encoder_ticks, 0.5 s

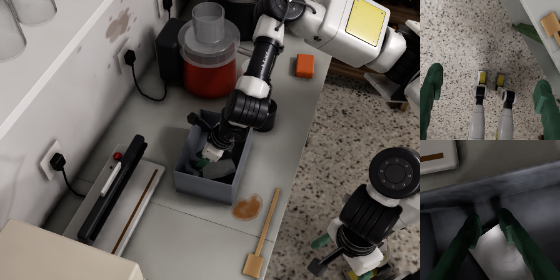R joints 153 32 -129 98 -73 -2 16, 672 -396 43, 27 -32 -91, -72 -70 3, 24. L joints 169 9 -112 82 -84 45 156, 581 113 256, 0 0 -100, 0 -100 0, 124. Torso joints 331. Camera 943 328 1159, -24 -56 -80, -91 42 -2
3792,2415,580,3158,1212,2021,2226,24,3971,2153,771,2980,1087,2562,3823,124,331

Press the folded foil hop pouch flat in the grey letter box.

3796,2443,579,3192,1241,1994,2155,24,3971,2153,771,2978,1087,2562,3823,124,331
